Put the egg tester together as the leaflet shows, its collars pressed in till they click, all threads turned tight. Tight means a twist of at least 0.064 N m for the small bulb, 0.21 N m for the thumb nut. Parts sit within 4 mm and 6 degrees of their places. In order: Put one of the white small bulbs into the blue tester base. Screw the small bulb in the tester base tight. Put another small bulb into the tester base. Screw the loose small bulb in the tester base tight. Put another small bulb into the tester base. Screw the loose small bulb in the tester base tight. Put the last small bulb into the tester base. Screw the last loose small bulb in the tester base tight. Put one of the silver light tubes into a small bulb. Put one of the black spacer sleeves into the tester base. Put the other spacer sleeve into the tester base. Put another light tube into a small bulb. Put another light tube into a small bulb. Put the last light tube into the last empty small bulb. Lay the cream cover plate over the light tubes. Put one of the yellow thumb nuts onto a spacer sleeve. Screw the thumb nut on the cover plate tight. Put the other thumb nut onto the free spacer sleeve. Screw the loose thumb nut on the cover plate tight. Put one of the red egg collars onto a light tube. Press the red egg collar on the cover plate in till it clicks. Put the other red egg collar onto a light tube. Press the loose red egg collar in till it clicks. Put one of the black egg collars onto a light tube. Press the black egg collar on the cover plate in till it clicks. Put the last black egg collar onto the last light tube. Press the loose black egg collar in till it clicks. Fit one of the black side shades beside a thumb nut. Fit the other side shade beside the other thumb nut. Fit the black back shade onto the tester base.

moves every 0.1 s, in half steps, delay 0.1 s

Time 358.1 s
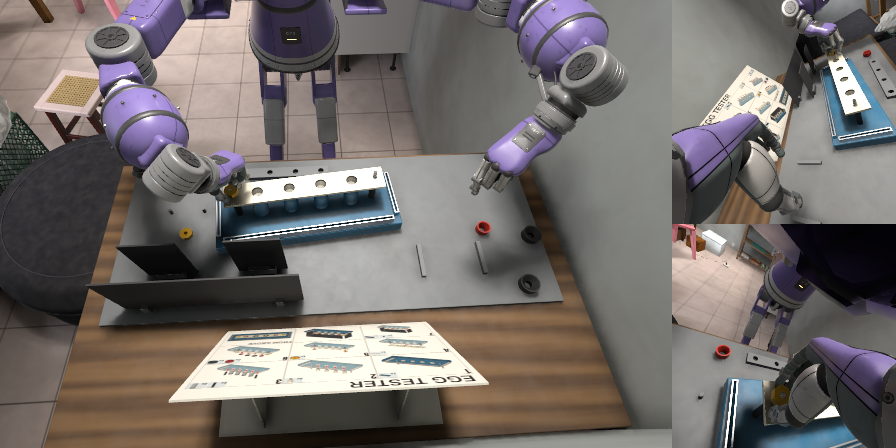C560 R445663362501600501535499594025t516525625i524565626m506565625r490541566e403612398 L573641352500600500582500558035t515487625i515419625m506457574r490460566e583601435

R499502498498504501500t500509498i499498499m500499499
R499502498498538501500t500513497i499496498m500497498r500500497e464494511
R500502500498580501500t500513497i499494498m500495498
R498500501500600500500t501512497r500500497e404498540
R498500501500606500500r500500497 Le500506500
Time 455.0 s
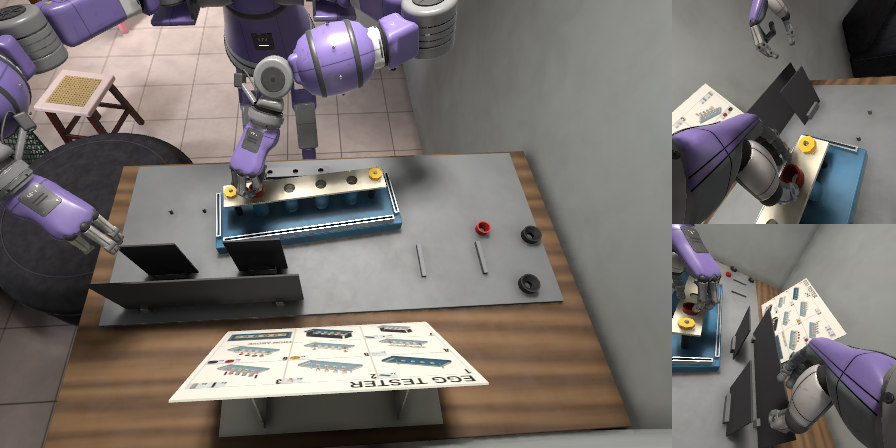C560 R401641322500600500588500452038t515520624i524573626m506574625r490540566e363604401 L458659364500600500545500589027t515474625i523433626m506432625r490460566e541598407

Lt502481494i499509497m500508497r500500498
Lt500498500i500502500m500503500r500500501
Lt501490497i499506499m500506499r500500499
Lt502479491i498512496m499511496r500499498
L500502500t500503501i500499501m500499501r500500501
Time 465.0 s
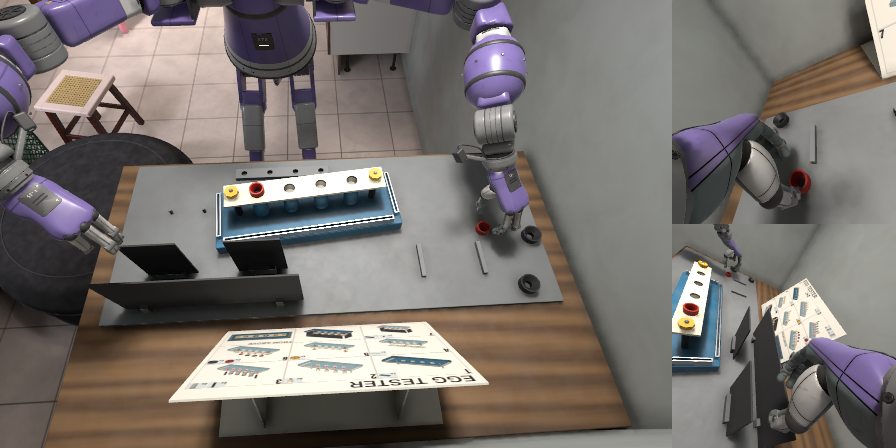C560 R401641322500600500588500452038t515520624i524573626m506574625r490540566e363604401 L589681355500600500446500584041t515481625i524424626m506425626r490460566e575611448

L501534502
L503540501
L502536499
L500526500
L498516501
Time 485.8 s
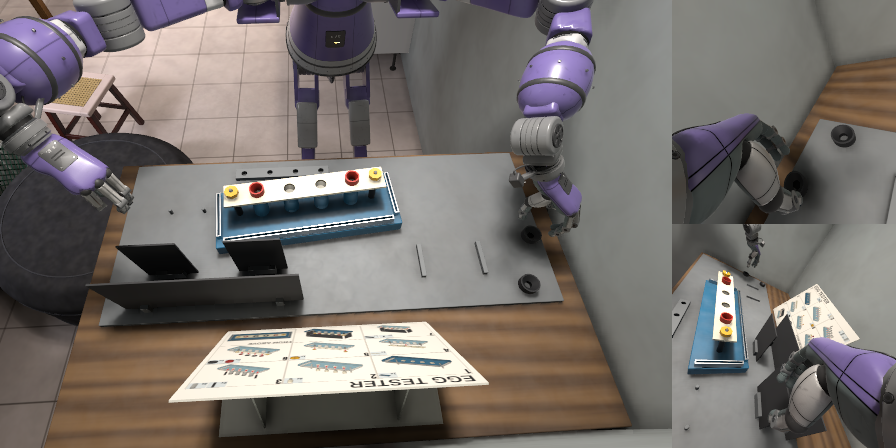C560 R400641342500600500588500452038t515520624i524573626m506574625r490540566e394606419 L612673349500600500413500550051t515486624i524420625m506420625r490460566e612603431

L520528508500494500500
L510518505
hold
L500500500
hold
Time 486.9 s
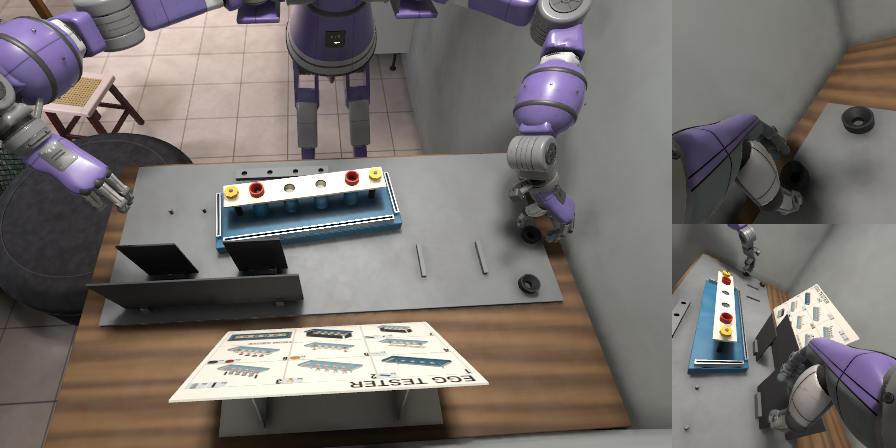C560 R400641342500600500588500452038t515520624i524573626m506574625r490540566e394606419 L617686351500600500410500544051t515486624i524420625m506420625r490460566e612608430

L499518498e496506495
hold
L500502500
hold
Lt500496500i500503500m500503500
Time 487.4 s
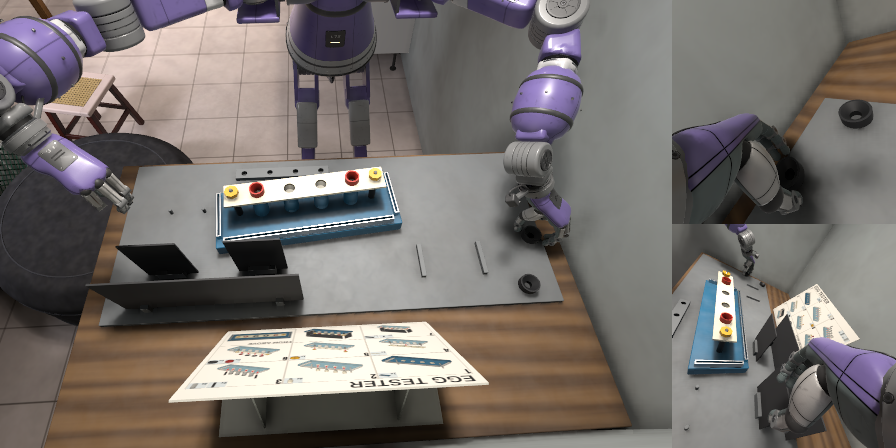C560 R400641342500600500588500452038t515520624i524573626m506574625r490540566e394606419 L617690351500600500410500544051t515486624i524420625m506420625r490460566e611609429

Lt500494500i500505500m500505500
Lm500505500
Lt500496500i500505500m500505500
Lt500497500i500505500m500505500
Lt500497500i500505500m500505500
Lt500501500i500501500m500505500
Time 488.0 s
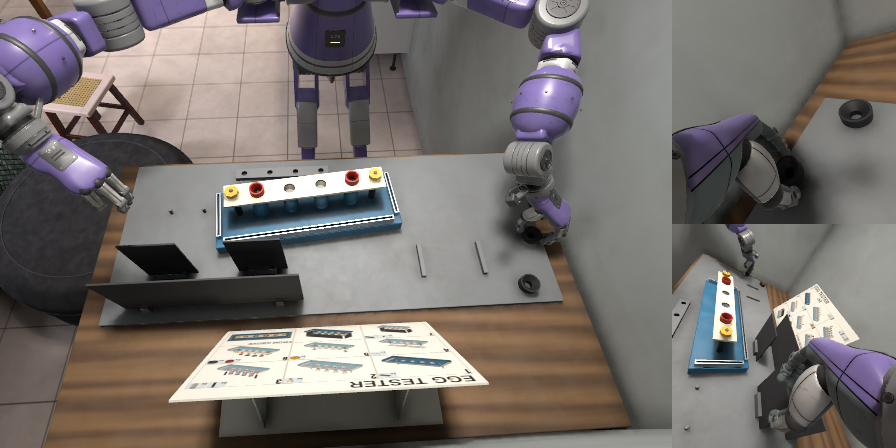C560 R400641342500600500588500452038t515520624i524573626m506574625r490540566e394606419 L617690351500600500410500544039t515480624i524426625m506426625r490460566e611609429

Lt500497500m500501500r500500499
Lt500494499i499501500m500501499r500500497
Lt500493499i499502500m500500499
Lm500502499r500500497
Li500503499m500503499r500500497
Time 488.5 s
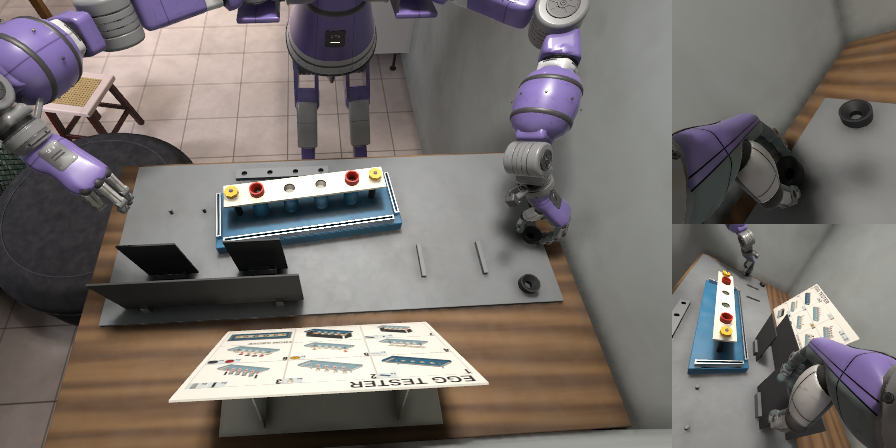C560 R400641342500600500588500452038t515520624i524573626m506574625r490540566e394606419 L617690351500600500410500544037t515480624i524428625m506428625r490459564e611609429

hold
L500496500r500499498
L498478501
L492456501500502500500r500499499
L463450505500510500500r500500499
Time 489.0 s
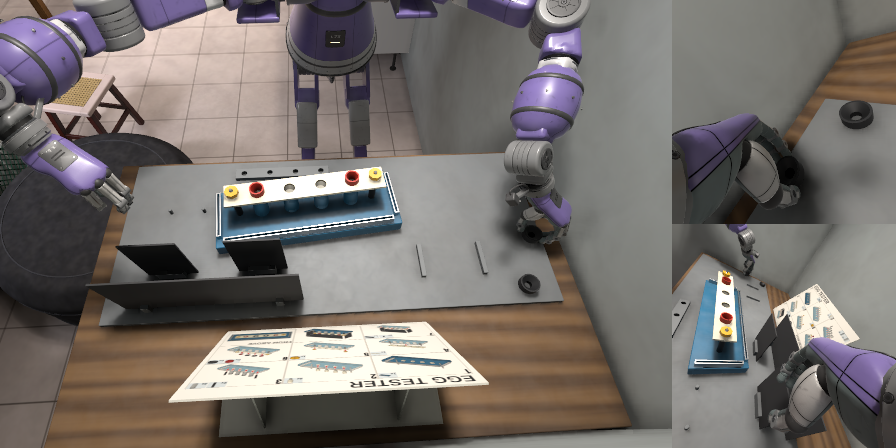C560 R400641342500600500588500452038t515520624i524573626m506574625r490540566e394606419 L617690351500600500410500544036t515480624i524428625m506428625r490459561e611608429

L431454509500518500500i499503500
L407458513500522500500e498472501
L399462514503524501500
L395462516503526501500
L393464516501526502500
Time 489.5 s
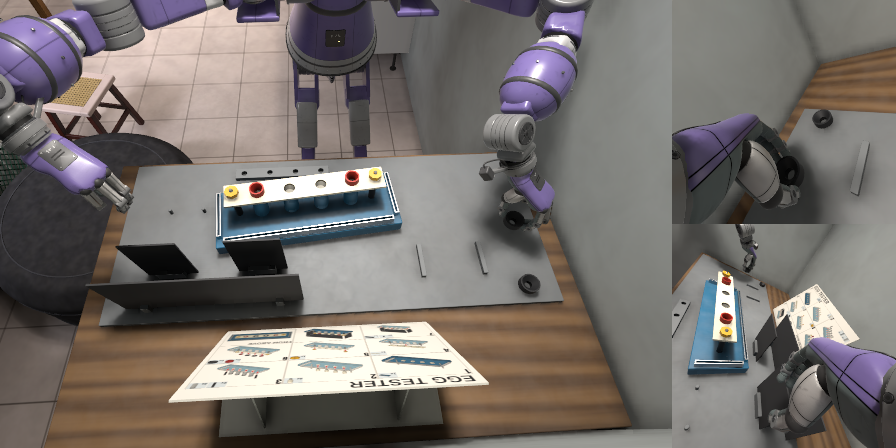C560 R400640342500600500588500452038t515520624i524573626m506574625r490540566e394606419 L599677354500600500418500557036t515480624i523428625m506428625r490459559e612602431

Re499500498 L397464515500524500500e483478483
L396464513500524500500e476474477
L394464514502526499500e473476474
L394464514503526501500e468474471
L397466515501526502500e466474472
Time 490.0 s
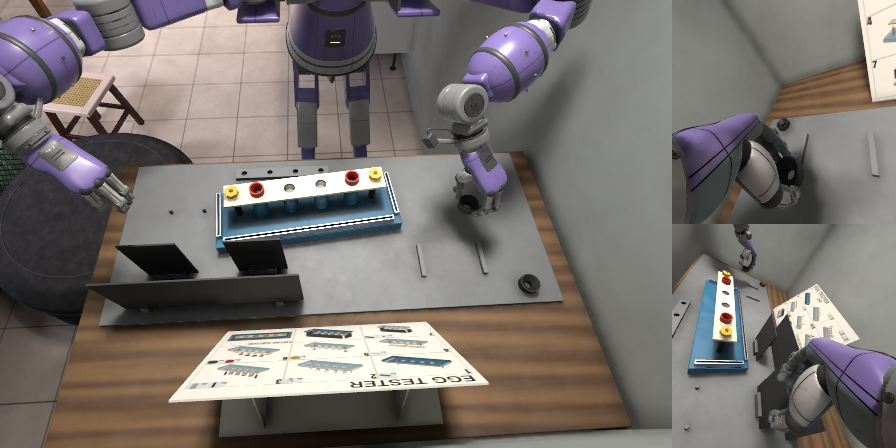C560 R400640342500600500588500452038t515520624i524573626m506574625r490540566e394605419 L570667358501600499434501575036t515480624i523428625m506428625r490459559e607596426

L395464516501526502500e461476470
L395462516501526502500e456474469
L394462514500526500500e449470468
L394464514500526500500
L392464515501526502500
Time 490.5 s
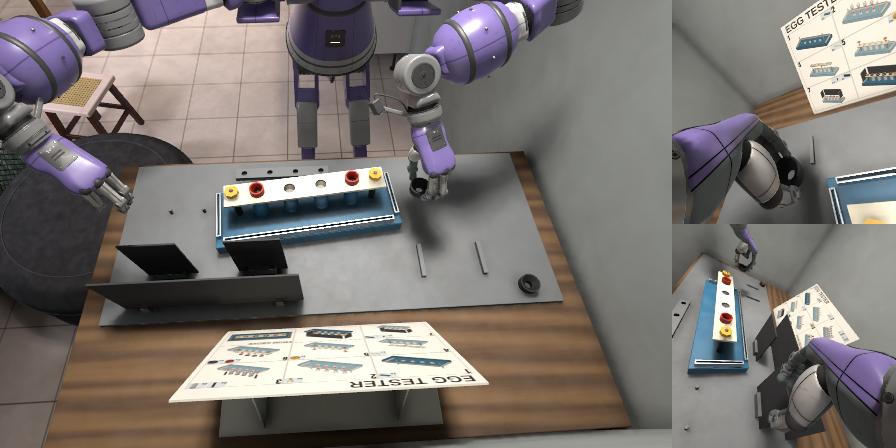C560 R400641342500600500588500452038t515520624i524573626m506574625r490540566e394606419 L543657362500600500453500589036t515480624i523428625m506428625r490459559e596589418

L397462515501524502500
L399464514500524500500e434474473
L397464515500526500500e434472478
L393464516501526502500e433474480
L399470514501526502500
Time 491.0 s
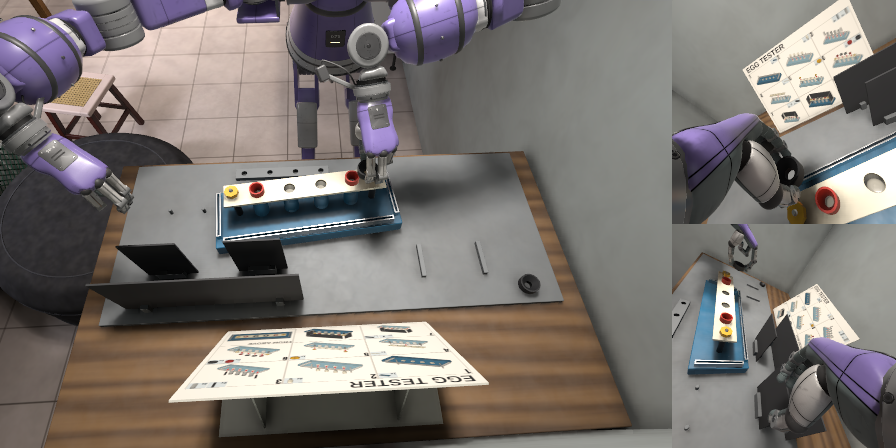C560 R400641342500600500588500452038t515520624i524573626m506574625r490540566e394606419 L514647366500600500475500597036t515480624i523428625m506428625r490459559e580583411

L411482512500524500500
L433510510500518500500
L460538507501508502500
L480558503501504502500
L494564500e487526488
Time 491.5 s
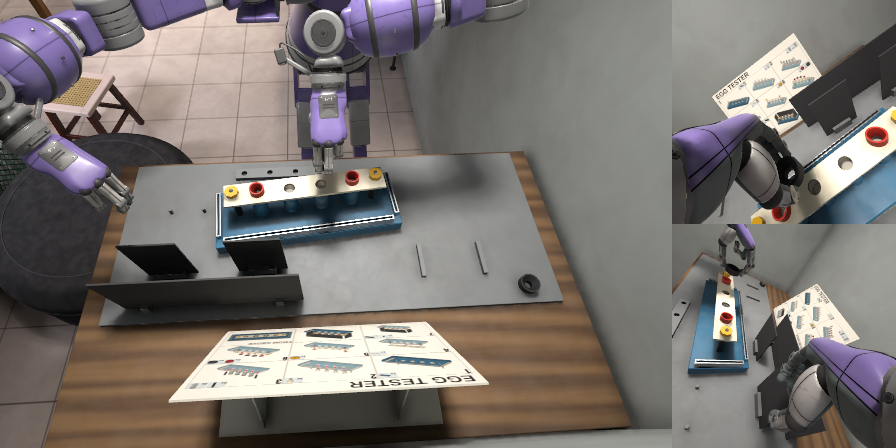C560 R400641342500600500588500452038t515520624i524573626m506574625r490540566e394606419 L494645369500600500493500600036t515480624i523428625m506428625r490459559e566583406

L500556500e495522491
L500542500
L500526500
hold
hold
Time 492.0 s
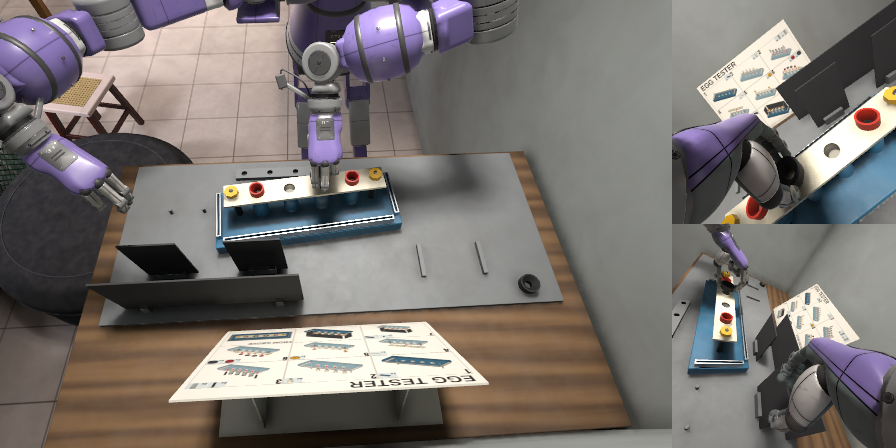C560 R400641342500600500588500452038t515520624i524573626m506574625r490540566e394606419 L493660369500600500494499600036t515480624i523428625m506428625r490459559e563589403

hold
L503506501500500489500
L500512500500500478500
L496512500502500476500
L494510500501498480500
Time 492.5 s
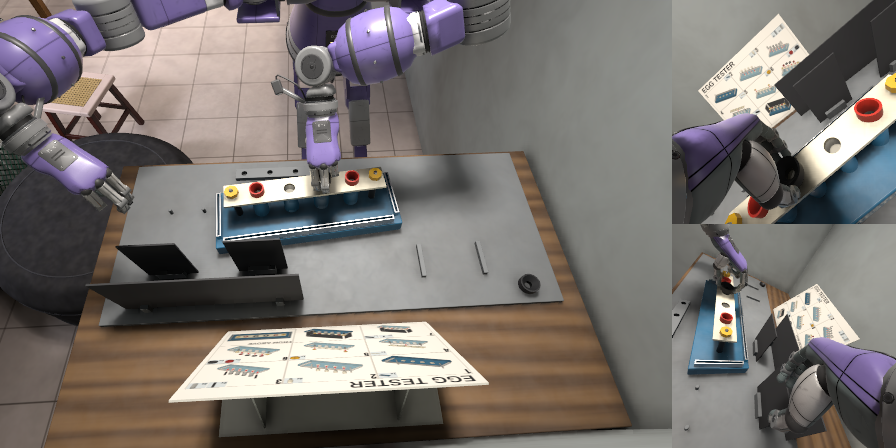C560 R400641342500600500588500452038t515520624i524573626m506574625r490540566e394606419 L493661369507600501494500600036t515480624i523428625m506428625r490459559e560589403

L494508500500500487500
L496504500500500496500
L496502500
L496500500t500496500i500502500
Lt500499500i500501500m500501500
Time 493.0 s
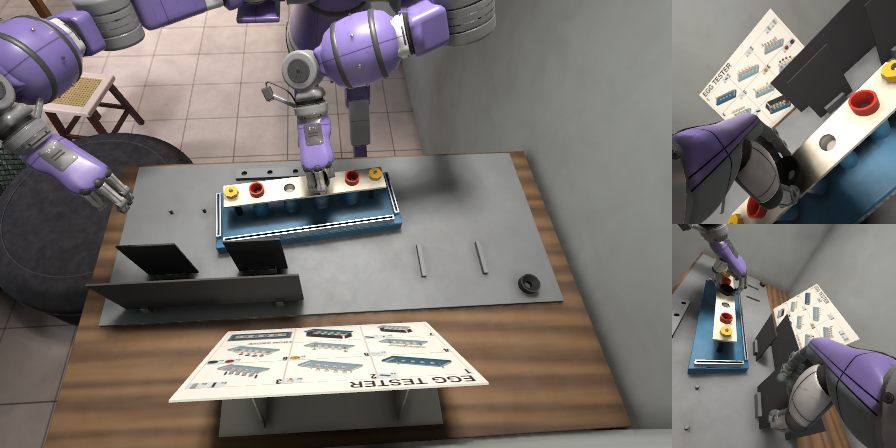C560 R400641342500600500588500452038t515520624i524573626m506574625r490540566e394606419 L492663369517599502493500600036t515480624i523428625m506428625r490459559e553589402

Lt500501500i500499500m500499500
Lt500501500m500498500
Lt500502500i500498500m500498500
Lt500502500i500497500m500497500
Lt500503500i500496500m500496500r500500501
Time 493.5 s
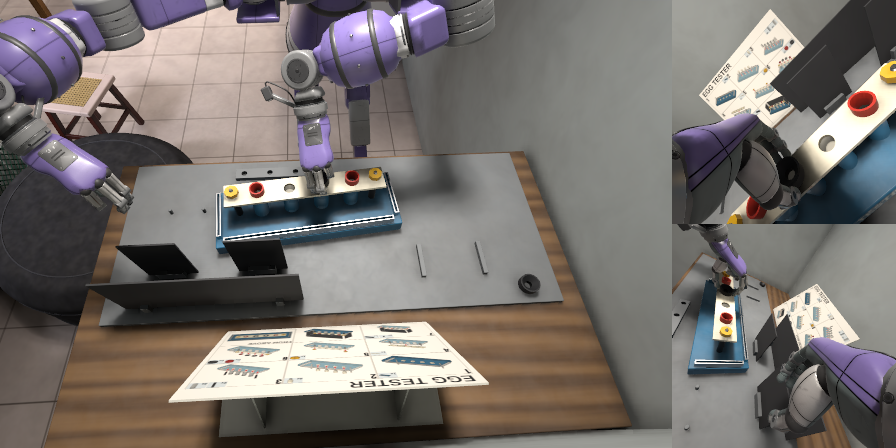C560 R400641342500600500588500452038t515520624i524573626m506574625r490540566e394606419 L492663369517599502493500600041t515482624i524426626m507426625r490459559e553589402

Lt500502500r500501502
Lr500501504
Lr500501504
Lr500500504
L503494501499500509500
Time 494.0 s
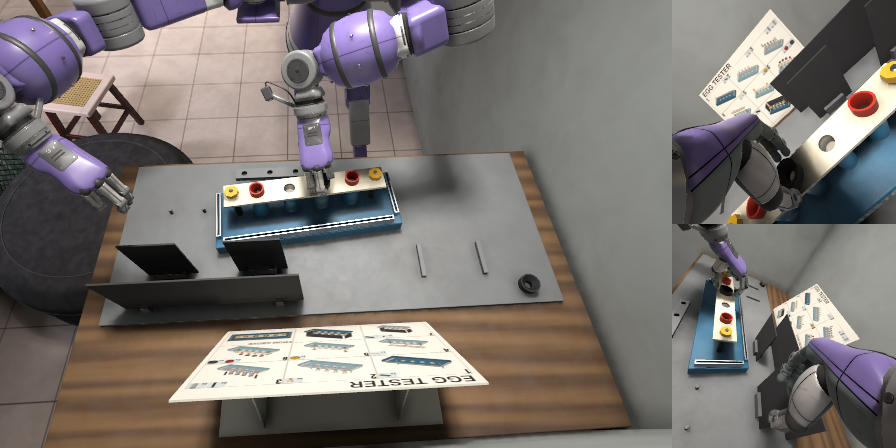C560 R400641342500600500588500452038t515520624i524573626m506574625r490540566e394606419 L492663369517599502493500600046t515484624i524423626m507423625r490460564e553589402

L506488500498500518500
L511486500498500522500e548492508
L510486503498500522500e546494508
L503488503499500513500e529502504
Le509502501
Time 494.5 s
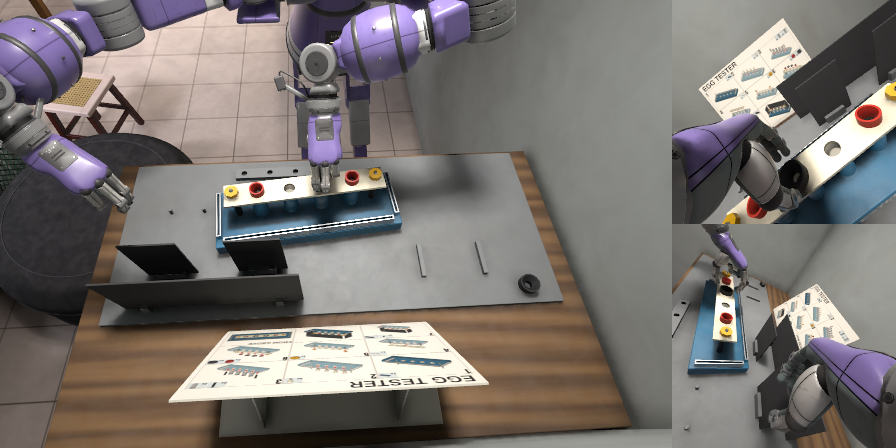C560 R400641342500600500588500452038t515520624i524573626m506574625r490540566e394606419 L493660370501600500493500600046t515484624i524423626m507423625r490460566e562588403

L500500500
hold
Lt500497500i500503500m500503500
Lt500491500i500509500m500508500
Lt500494500i500506500m500506500
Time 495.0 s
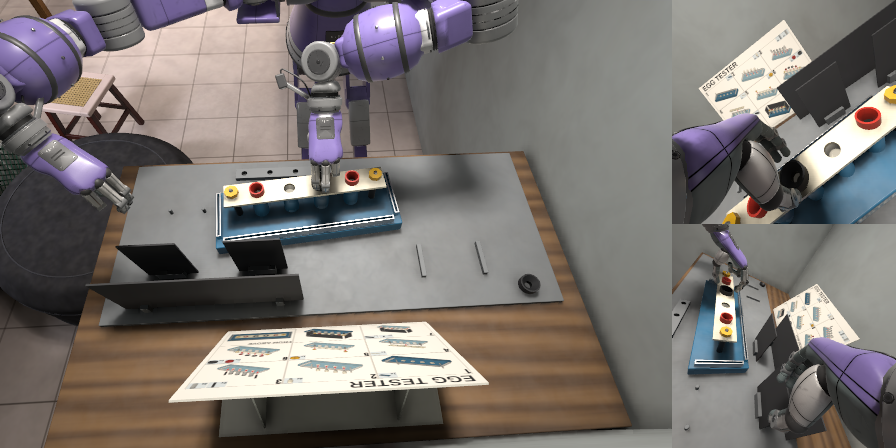C560 R400641342500600500588500452038t515520624i524573626m506574625r490540566e394606419 L493659370500600500493500600043t515483624i524424626m507424625r490460566e563588403

Lt501488498i499506499m500505499r500500499
Lt500499500i500503500m500502500r500500501
Lt500498500i500505500m500504500r500500501
Lt500499501m500504501
Lt501489498i500505499m500505499r500500499
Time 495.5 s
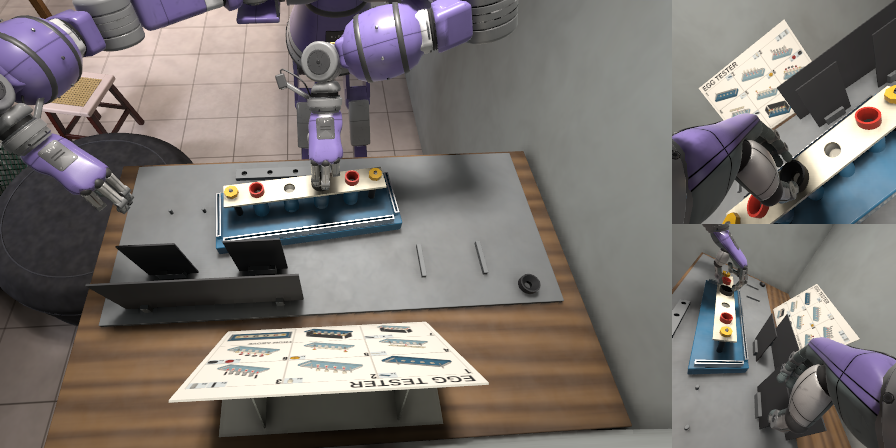C560 R400641342500600500588500452038t515520624i524573626m506574625r490540566e394606419 L493659370500600500493500600026t515474624i523434625m506432625r490460566e563589403

Lt502473491i499513496m499512495r500500497
Lt500498500i500502500m500502500r500501500
L500502500t499510503i500495501m500497502r500500501
L500510500i501492502
L500518500m500497501
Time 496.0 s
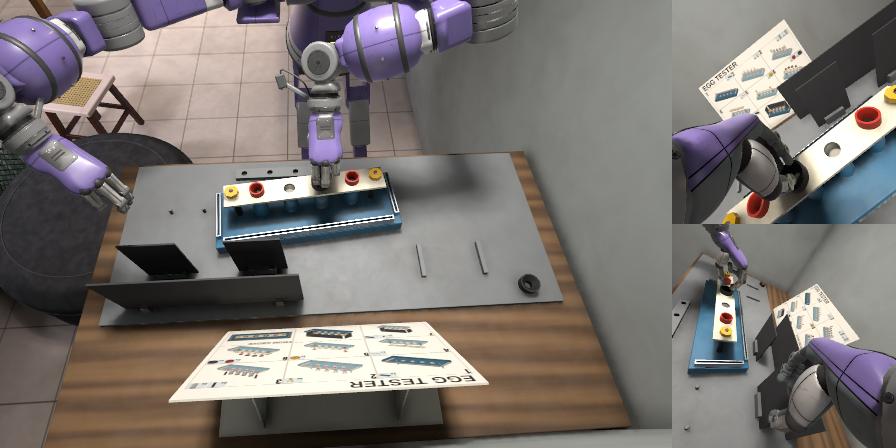C560 R400641342500600500588500452038t515520624i524573626m506574625r490540566e394606419 L493659370500600500493500600012t516465623i523438625m506438624r490460566e563589403

L499522498
L500528500
L501534502
L501540502m500497501
Li501497502m501496502
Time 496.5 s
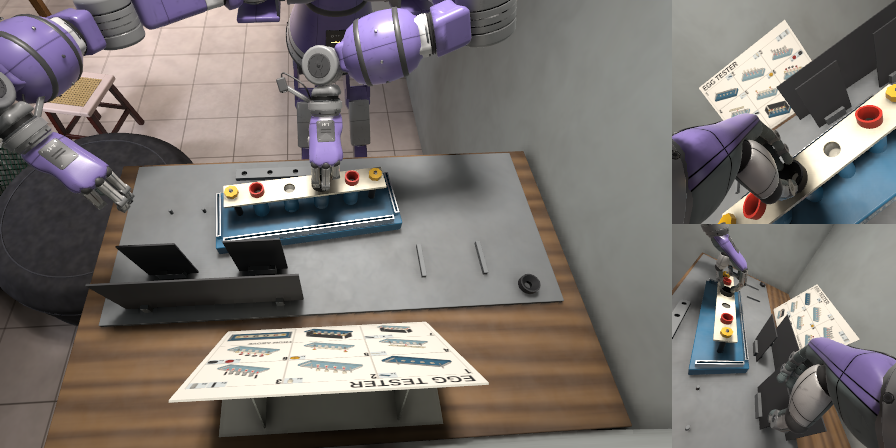C560 R400640342500600500588500452038t515520624i524573626m506574625r490540566e394606419 L493661369500600498493502600020t514472624i523437624m506437624r490460566e563590403

Lt501499500i501496502m501495502
Li501495502
Lm500495502
Li501494502m500494502
Li501493503m500494503
L501538502t502498500m501493503
L501526502i502492503
L501512502
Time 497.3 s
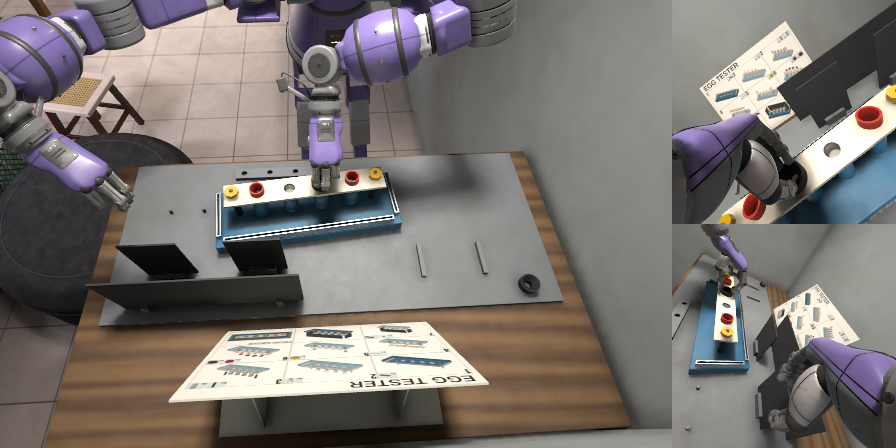C560 R400640342500600500588500452038t515520624i524573626m506574625r490540566e394606419 L493661369500600497493503600021t514473624i523438625m506436625r490460566e563591403

L501502502i502491502e501492502
L500496500t500503500i502489502m500492502e499490503
L500496500t499509500i501484500m500487501
L500496500t499511500i499492498m499485499
Li499498498m499495498
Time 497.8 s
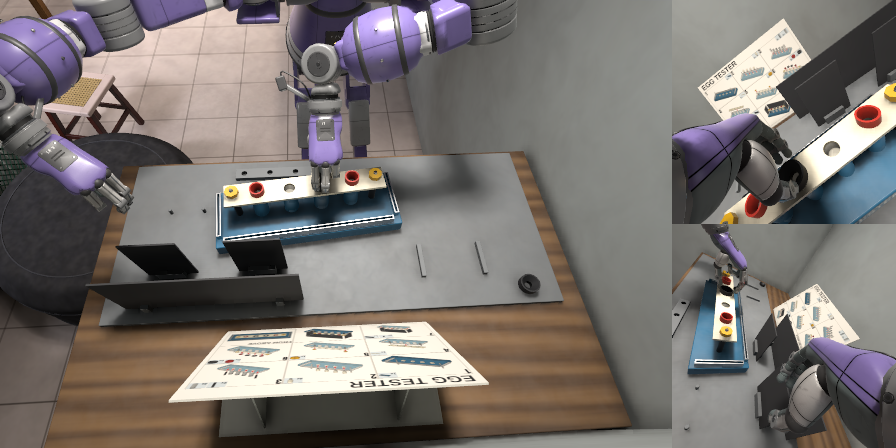C560 R400641342500600500588500452038t515520624i524573626m506574625r490540566e394606419 L493660370500600500493500600038t515476624i525423627m507423627r490460566e563589403

Li499502499m500502498
hold
L500504500m500503500
L500514500
L500524500
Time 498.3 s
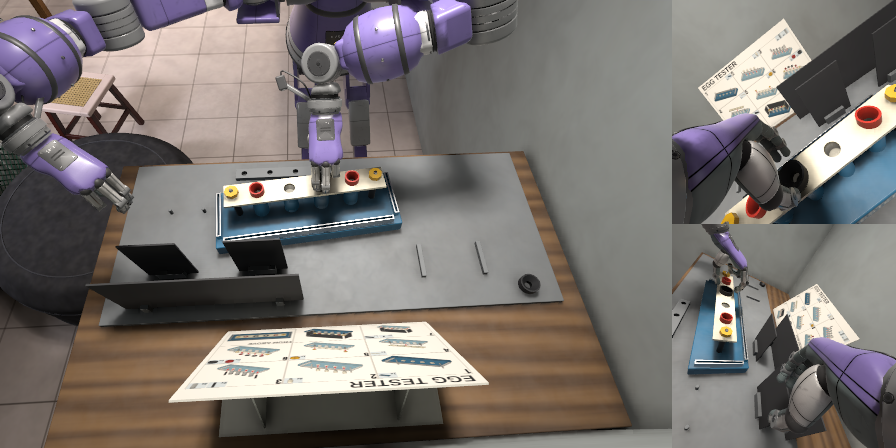C560 R400641342500600500588500452038t515520624i524573626m506574625r490540566e394606419 L493660369500600500493500600044t515482624i524423625m506423625r490460566e563589403

L500522500
L498514501
L498508501
L500504500
hold
